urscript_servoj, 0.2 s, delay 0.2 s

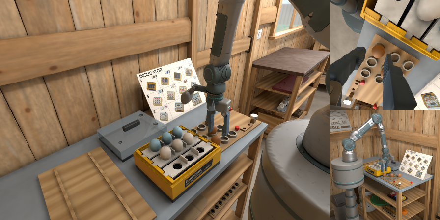R joints -4 47 125 1 9 62, 450 28 937, 0 0 -100, 86 52 0, 49. Torso joints 375. Base. Camera -115 449 1420, 82 -30 -49, -37 -93 -5
servoj([-0.0668, 0.8144, 2.1740, 0.0126, 0.1546, 1.0833])
rq_move(117)
set_torso([0.375])
set_base([0.000, 0.000, 0.0000])

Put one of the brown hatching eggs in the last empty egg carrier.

servoj([-0.0653, 0.8373, 2.1702, -0.0234, 0.1332, 1.1167])
set_base([0.000, 0.000, -0.0001])
